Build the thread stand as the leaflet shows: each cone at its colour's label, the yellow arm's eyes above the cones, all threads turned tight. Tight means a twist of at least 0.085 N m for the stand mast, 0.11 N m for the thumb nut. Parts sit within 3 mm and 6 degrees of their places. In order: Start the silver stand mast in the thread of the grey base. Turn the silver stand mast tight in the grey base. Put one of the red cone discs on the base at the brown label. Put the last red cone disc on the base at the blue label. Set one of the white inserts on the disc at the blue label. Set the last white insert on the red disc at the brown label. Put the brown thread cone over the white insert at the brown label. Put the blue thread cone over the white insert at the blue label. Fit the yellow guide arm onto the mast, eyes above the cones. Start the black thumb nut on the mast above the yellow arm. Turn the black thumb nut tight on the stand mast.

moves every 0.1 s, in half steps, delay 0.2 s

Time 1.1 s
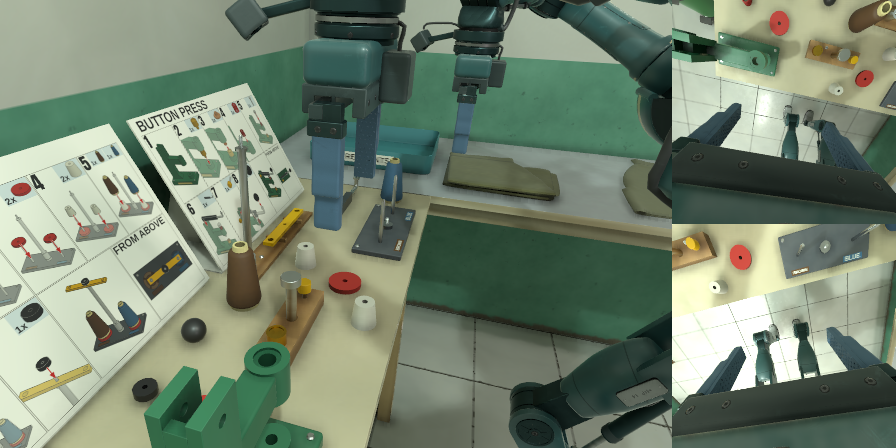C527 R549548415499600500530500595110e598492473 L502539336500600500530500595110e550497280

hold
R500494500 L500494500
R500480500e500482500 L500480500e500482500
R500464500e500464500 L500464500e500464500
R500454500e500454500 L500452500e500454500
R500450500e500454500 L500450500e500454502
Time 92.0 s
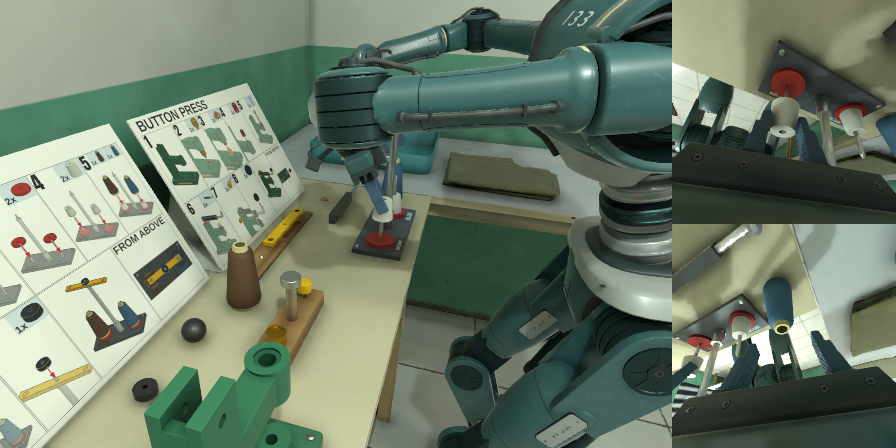C527 R537578502538589476554500584070e587513534 L524592441545589498504500600034e504528368

L500538500
L500524500
L500512500
hold
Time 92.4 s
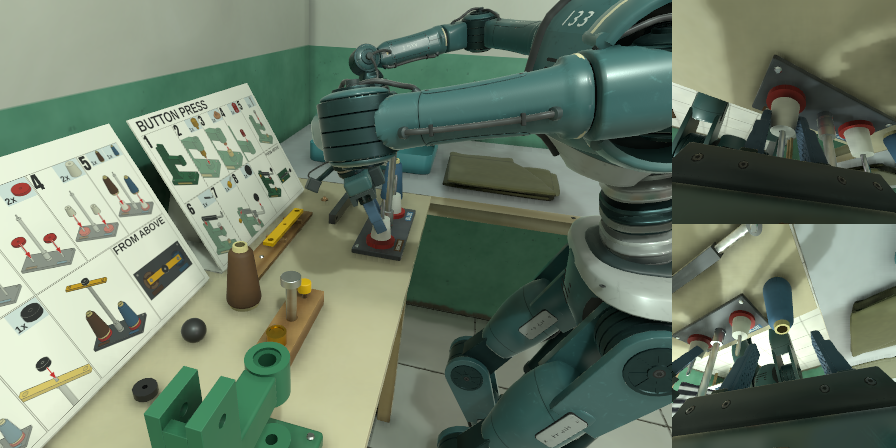C527 R537578502538589476554500584070e587513534 L524601441545589498504500600034e505533369

hold
L500500500500500500518
hold
hold
hold
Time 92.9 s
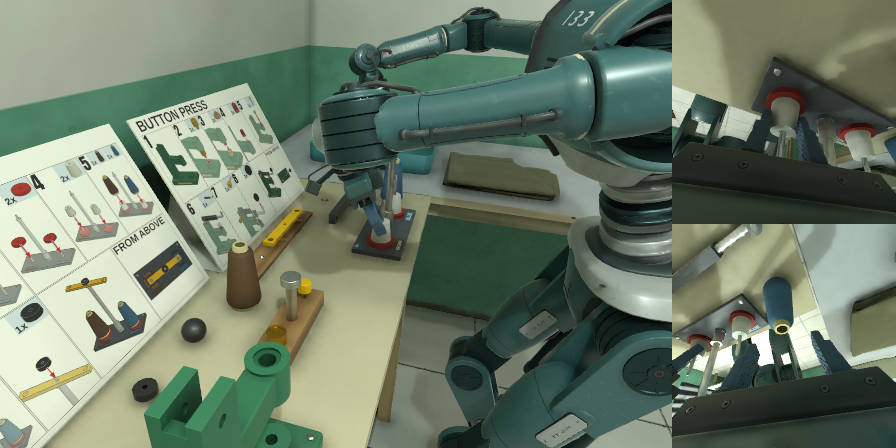C527 R537578502538589476554500584070e587513534 L524601441545589498504500600042e505533369

hold
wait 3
L500482500
L498466498
L486466488500498500500
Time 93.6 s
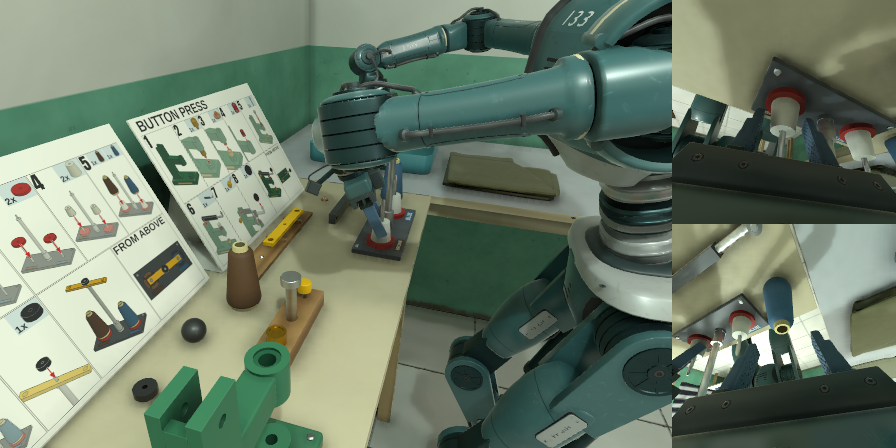C527 R537578502538589476554500584070e587513534 L524601441545589498504500600052e505532369

L471472474500494500500
L448474458500484500500
L430474445500476500518e487476433
L418476437500468500500
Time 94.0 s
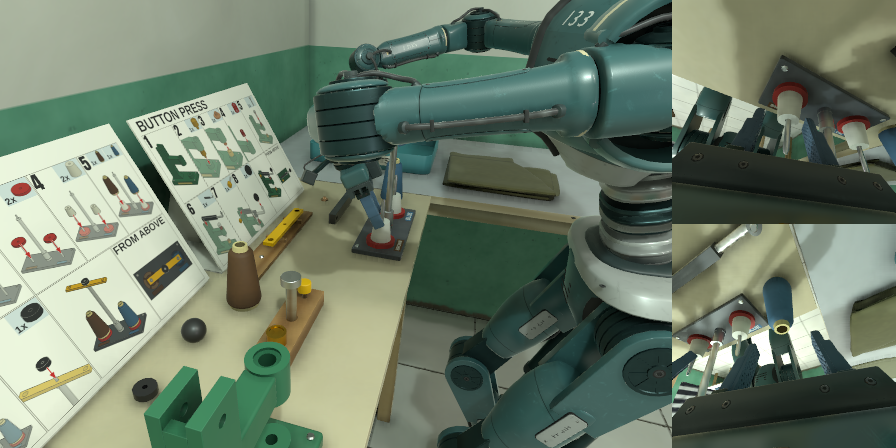C527 R537578502538589476554500584070e587513534 L519593437545589500501500600052e503528362

L416478435498466500500
L416478435498466498500
L416478435500464498500
L416480433500464500500
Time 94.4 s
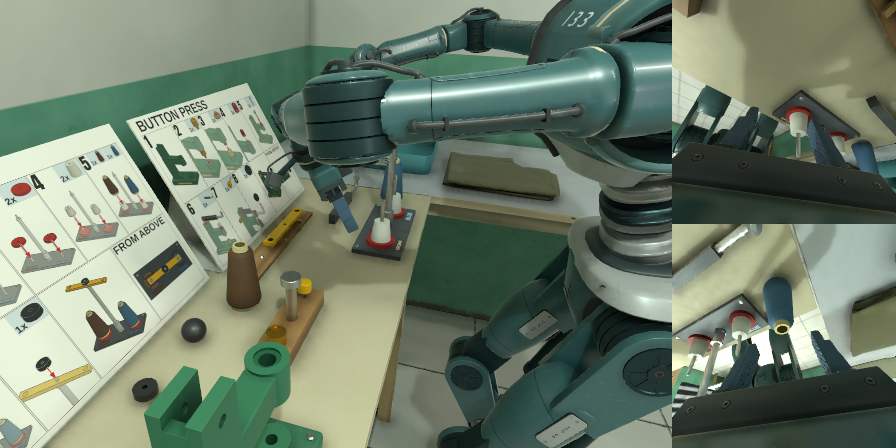C527 R537578502538589476554500584070e587513534 L502588424543589510477500597070e502524346

L415478431500466500500
L414478434498466500500
L416480435498466500500
L418480437500468500500e505484473
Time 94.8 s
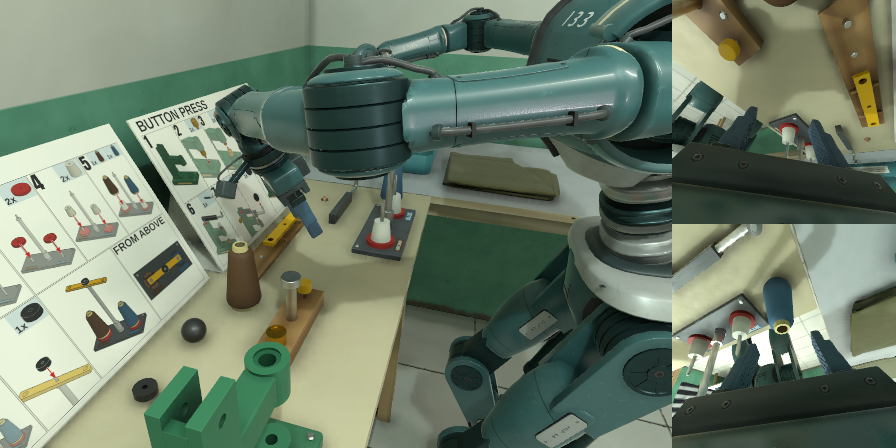C527 R537578502538589476554500584070e587513534 L484583409540589522452500588070e503522334

L423480440500472500500
L439486452500482500500
L460492468500492500500
L481496485
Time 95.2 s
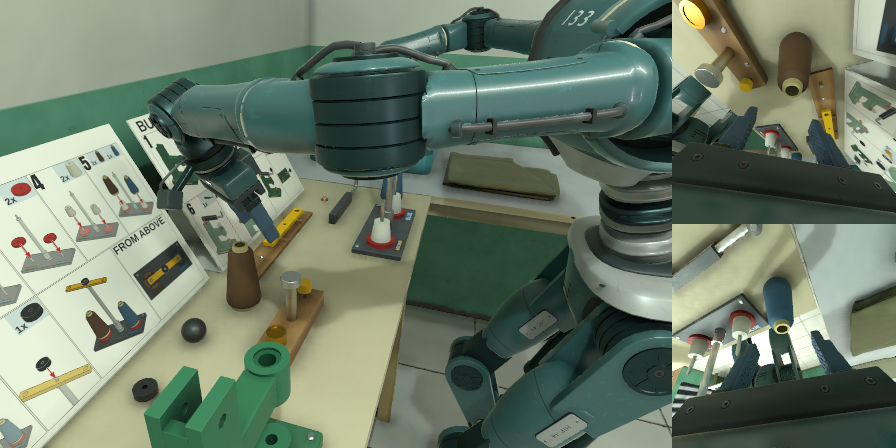C527 R537578502538589476554500584070e587513534 L467579396534589530434500575070e504520330

hold
L500500500
hold
L500502500498500500497
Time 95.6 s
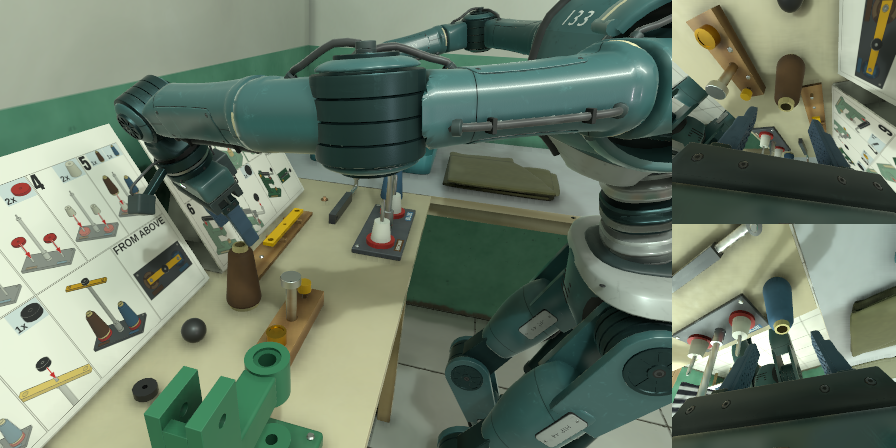C527 R537578502538589476554500584070e587513534 L463578392534589531432500574070e504520331

L500514502
L502530502500500502497
L502550500
L502562500500500502497
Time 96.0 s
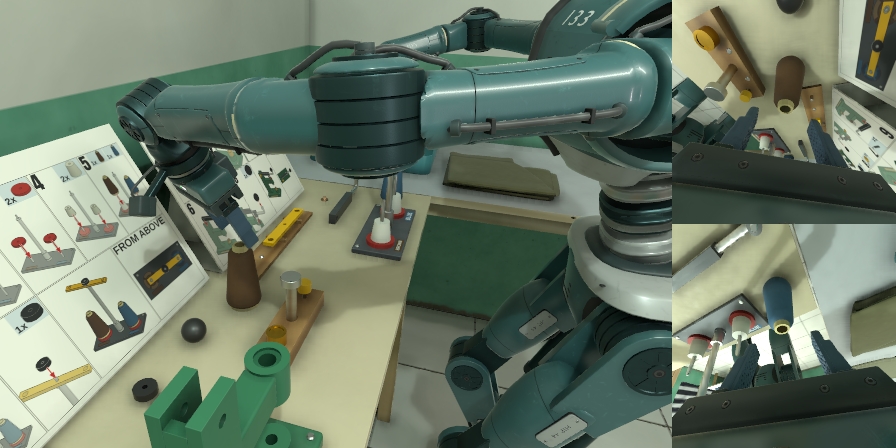C527 R537578502538589476554500584070e587513534 L463581393533589530432500574064e504521331

L500558502
L500548500500500500497
L500534500
L500524500500498500497
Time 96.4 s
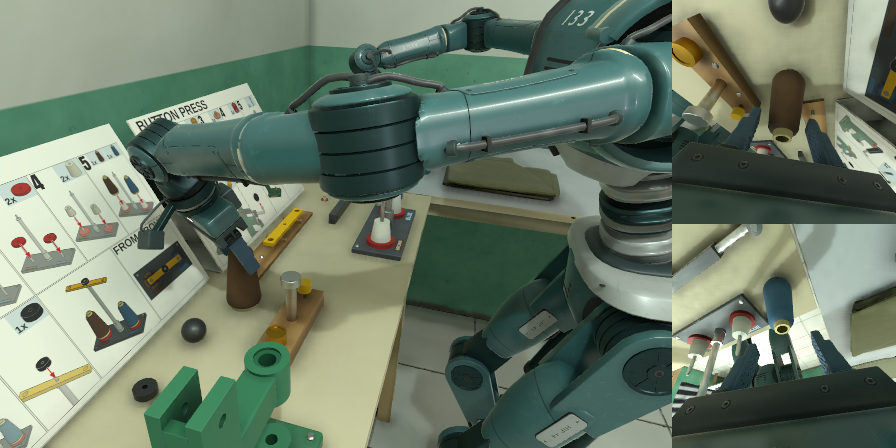C527 R537578502538589476554500584070e587513534 L463593393533589530433500574058e504527333

L500512500
L500504500500500500500
hold
L500500500500500500497
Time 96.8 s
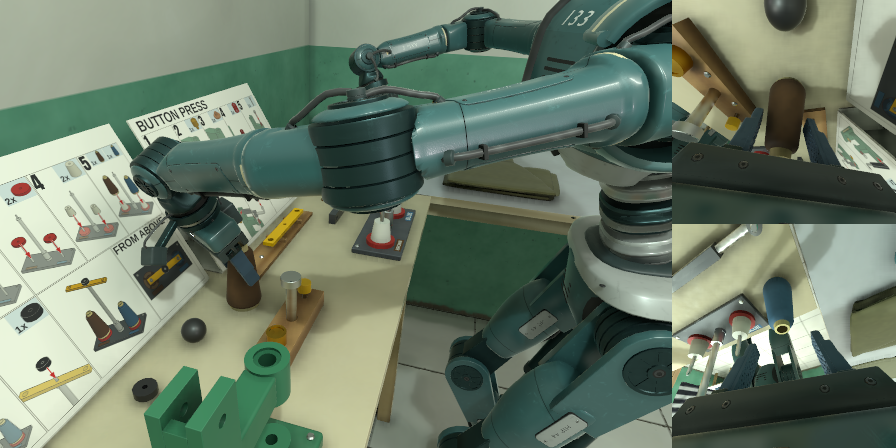C527 R537578502538589476554500584070e587513534 L463596393533589531432500573055e505529333

hold
L500500500500500500497
hold
L500500500500500500497
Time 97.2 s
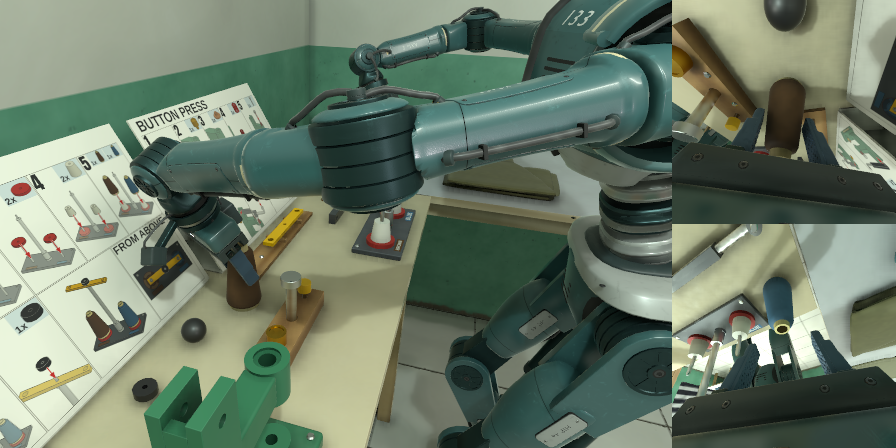C527 R537578502538589476554500584070e587513534 L463596393533589531432500573049e505529333

hold
L500500500500500500497
hold
L500500500500500500497
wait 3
L502484502
L509468507
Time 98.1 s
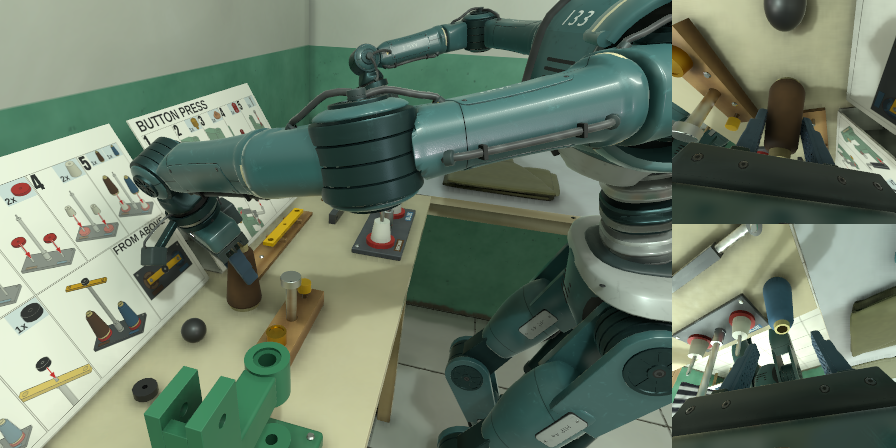C527 R537578502538589476554500584070e587513534 L463596393533589531432500573045e505529333

L526456522500498500500
L547452537500496500500
L564450552500494500500
L573450559500490500500e501470484
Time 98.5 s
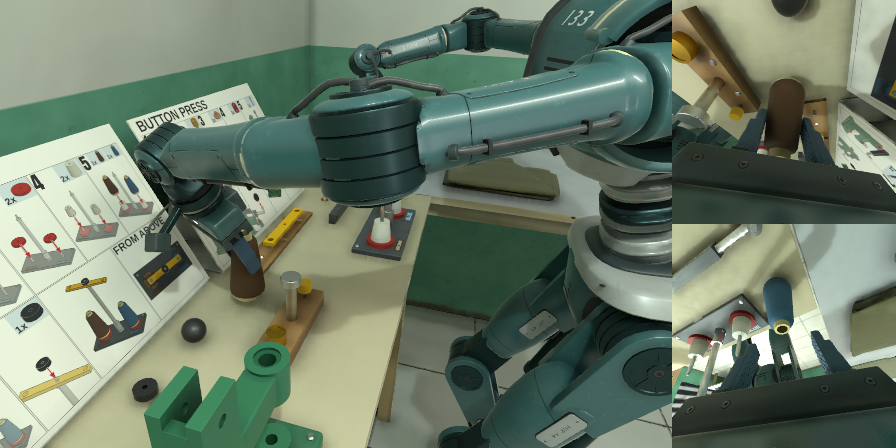C527 R537578502538589476554500584070e587513534 L467590396532589531431500573045e505524329

L578452562500488500500e500470490
L579454560502488498500e499476496
L579454562502490498500e497474505
Re500498500 L578454564500490498500
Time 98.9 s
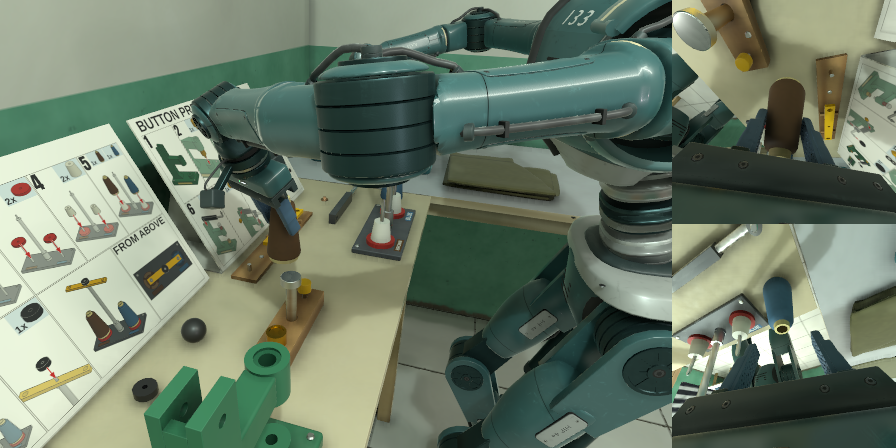C527 R537578502538589476554500584070e587513534 L483579409529590533426500568045e505519327

L580456563500488498500
L578456564502488500500
L578458562502490500500
L578458564500490498500
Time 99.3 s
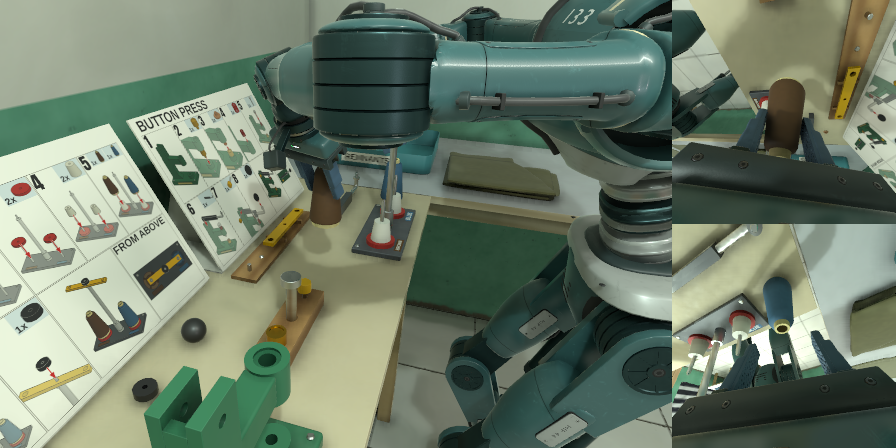C527 R537578503538589476554500584070e587513534 L500570422527590535421500561045e504512331

L575468560500490498500
L570478555500492498500
L556494541500494500500
L540512530
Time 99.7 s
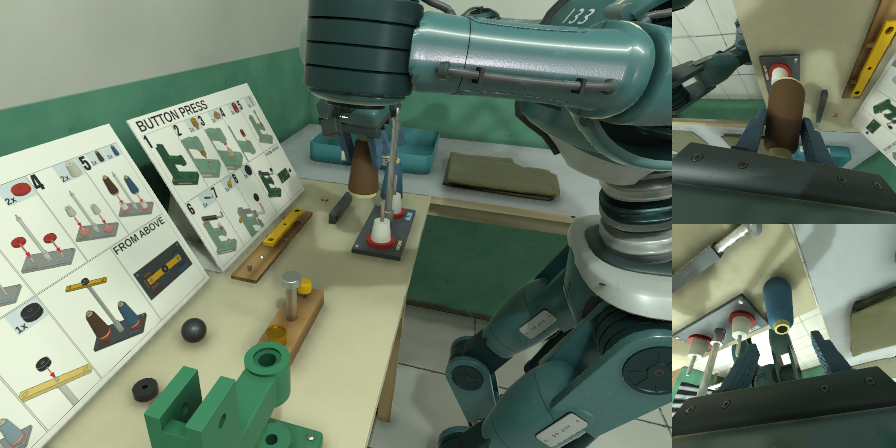C527 R537578502538589476554500584070e587513534 L517562436525590537417500555045e502507341

L521526515
L505532503
L500522500
hold
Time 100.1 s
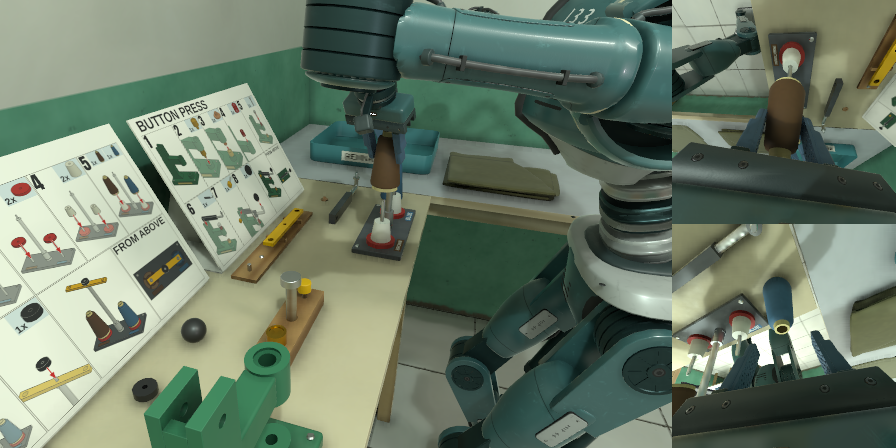C527 R537578502538589476554500584070e587513534 L524566441524590537415500553045e501508346

hold
hold
L500514500
L500530500
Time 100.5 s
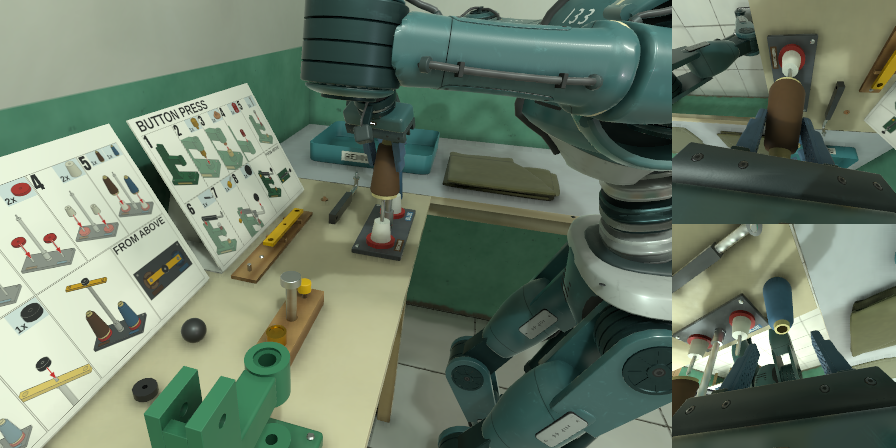C527 R537578502538589476554500584070e587513534 L524568441524590538416500554045e501509346

L502544500
L500552500502500502500
L500558500
L500560498
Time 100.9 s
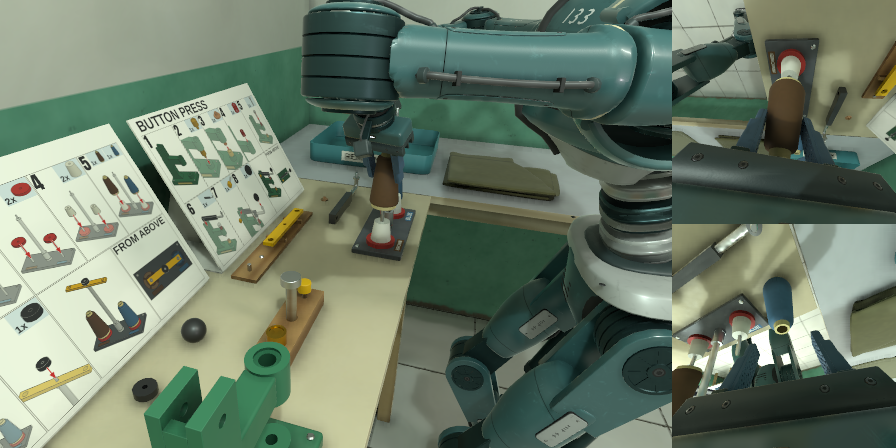C527 R537578502538589476554500584070e587513534 L524576441523590538416499554045e501513347

L500556498
L500550500
L500538500
L502526500
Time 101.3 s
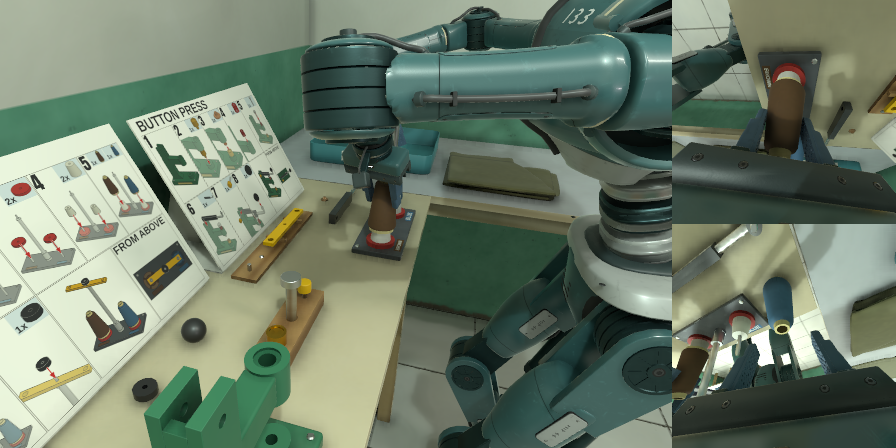C527 R537578502538589476554500584070e587513534 L524589441523589538416499554045e501520348

L500510500
Le499492506
hold
L500502500
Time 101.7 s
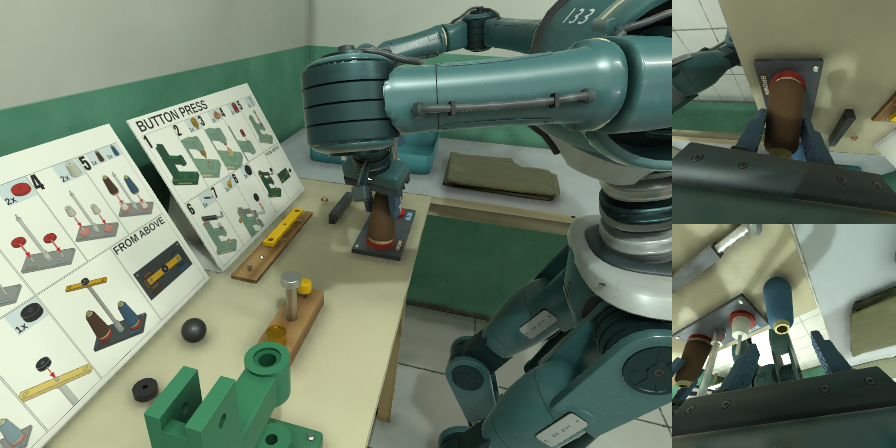C527 R537578502538589476554500584070e587513534 L524592441523589539416499554045e501521348

L500502500500500500518
hold
hold
hold
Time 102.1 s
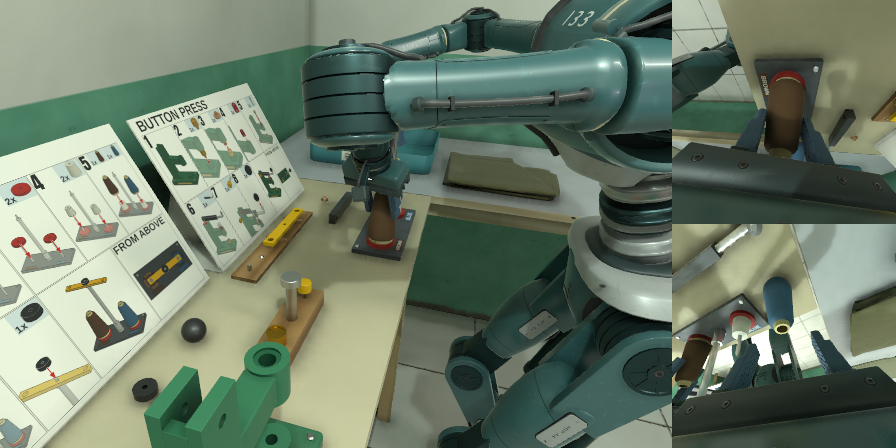C527 R537578502538589476554500584070e587513534 L524592441523589538416499554055e501521349

hold
hold
L500480500
L500462500
L498454498
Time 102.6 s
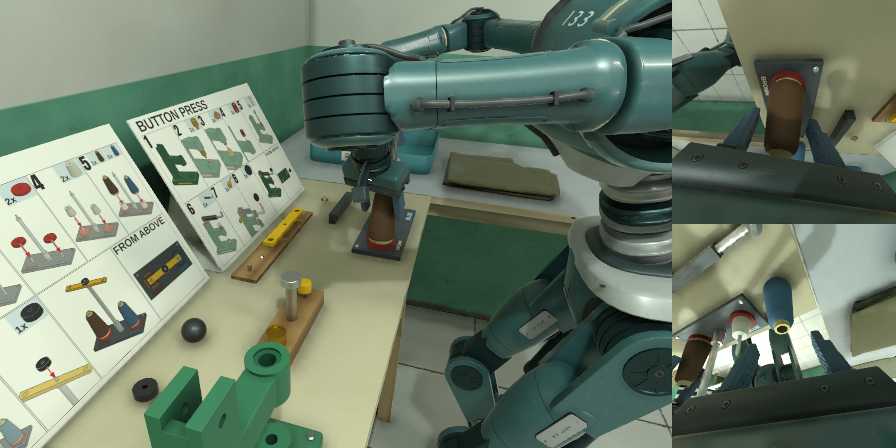C527 R537578502538589476554500584070e587513534 L524592441523589538416499554063e501520348

L492458491
L475472474498494500500
L458490454496486501500
L443504437494472501500
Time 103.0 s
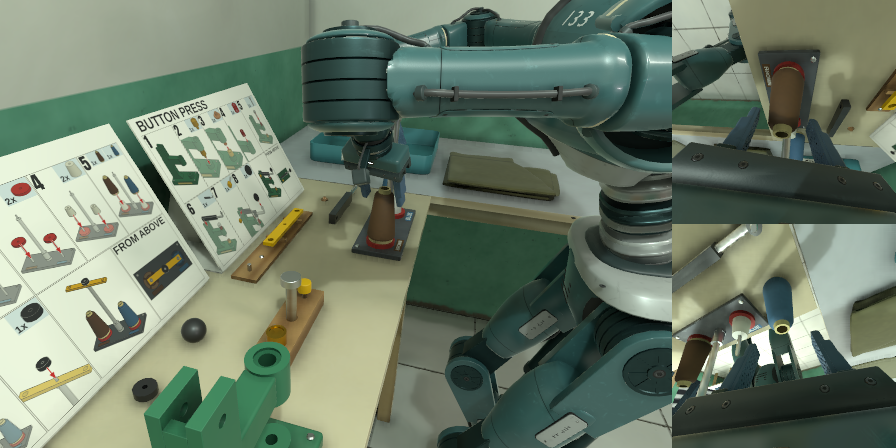C527 R537578502538589476554500584070e587513534 L523583440523589538415499553063e501516344

L431512427490456504497
L426516421489448504500
L426518421486444502497
L427520419486444500497e518484448
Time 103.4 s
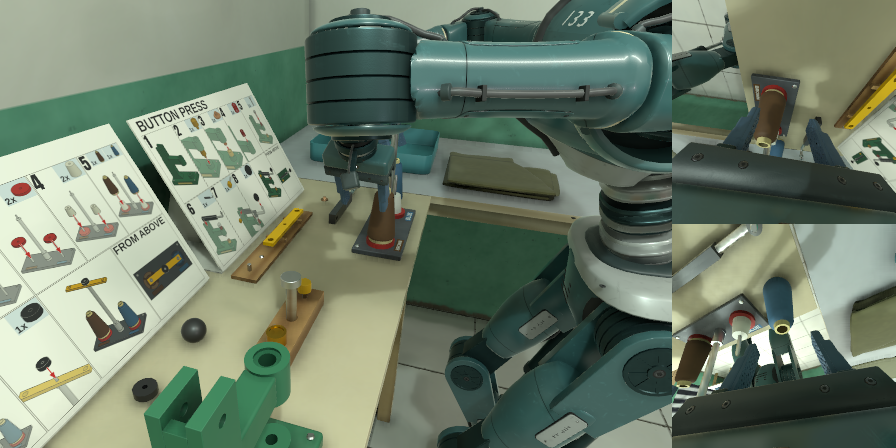C527 R537578502538589476554500584070e587513534 L510583425511592538405499530060e504514330

L427522419486444500500
L427520419486442500497
L427520419486442498500
L427520419487444496497
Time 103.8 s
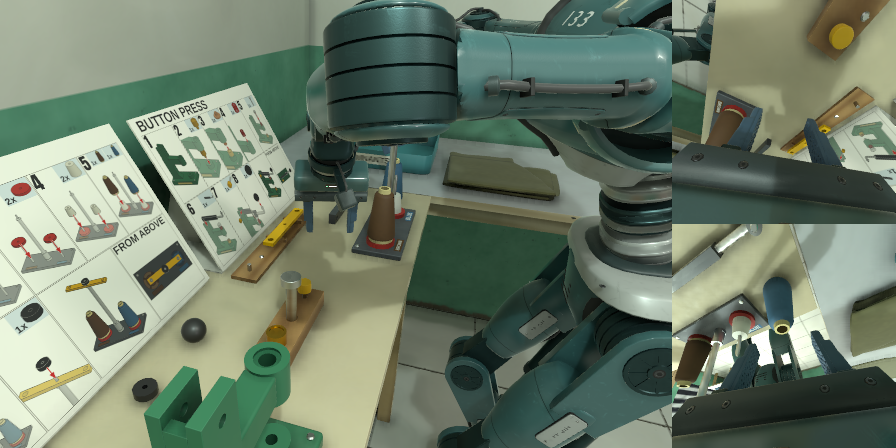C527 R537578502538589476554500584070e587513534 L494588408496595531401500488054e508512320

L431522418487444496500
L431522418487444494500
L431520418488444492500e506500489
L433520418490444491500e506500489
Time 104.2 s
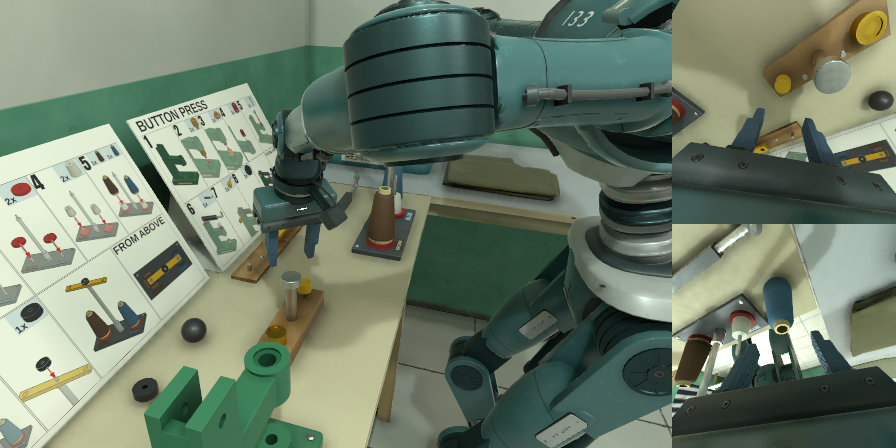C527 R537578502538589476554500584070e587513534 L479592390489598518415500447051e511513314

L433518418490444491500e502502498
L436520420492444491500
L434518420492442491500
L434520420494442489500
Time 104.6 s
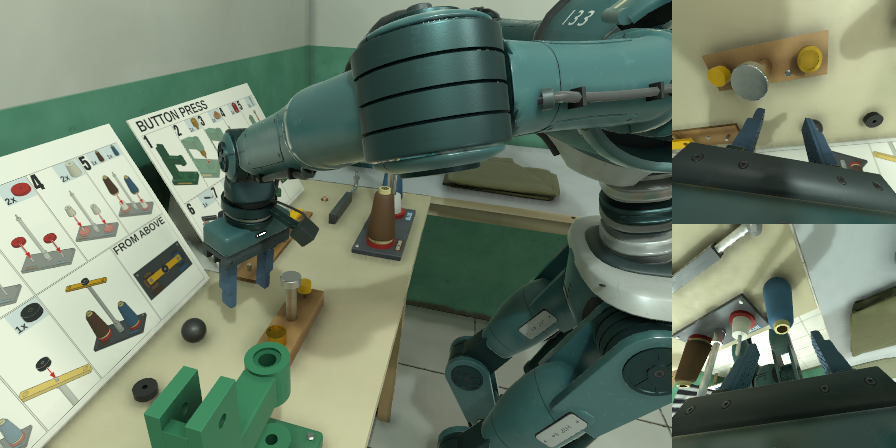C527 R537578502538589476554500584070e587513534 L464596372491599507444500417051e511514313

L434520422496446489500
L439520425496456490500
L442516431497466494500
L454512447499480496500
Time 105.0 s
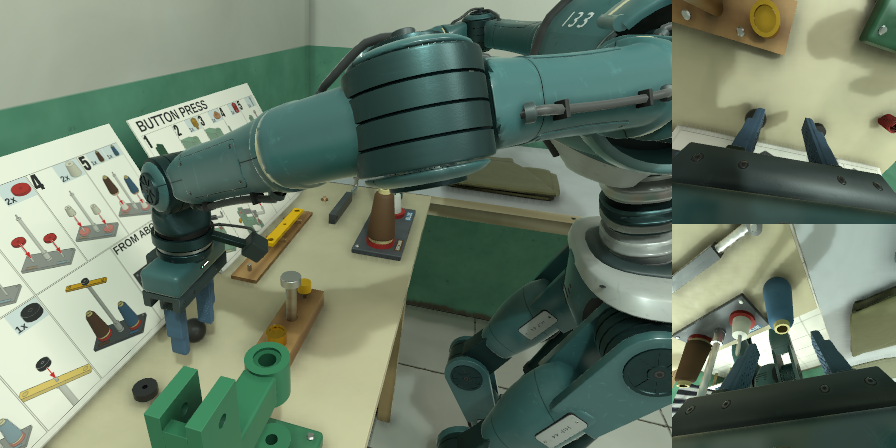C527 R537578502538589476554500584070e587513534 L450601355498600501483501401051e509518317

L470508465500492498500
L485504482
L495500493
hold
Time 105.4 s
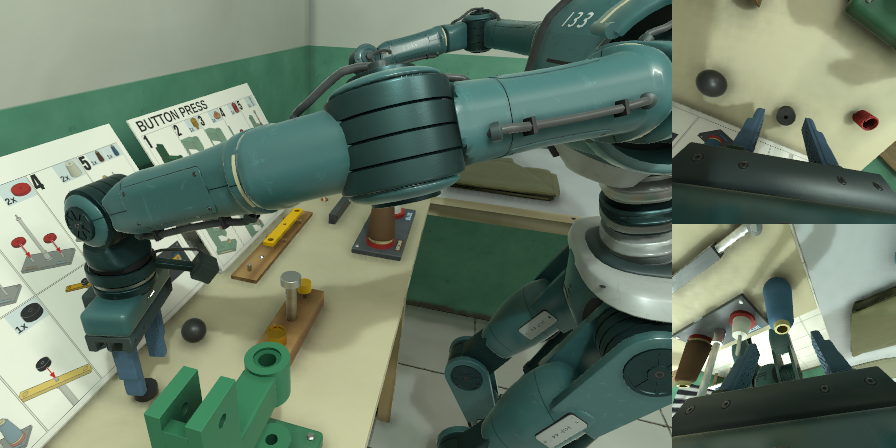C527 R537578502538589476554500584070e587513534 L441603345501600501496501400051e508522321

hold
R500514500500500500497e496500499
R500532500e496506499
R500552500500500502497e491514497
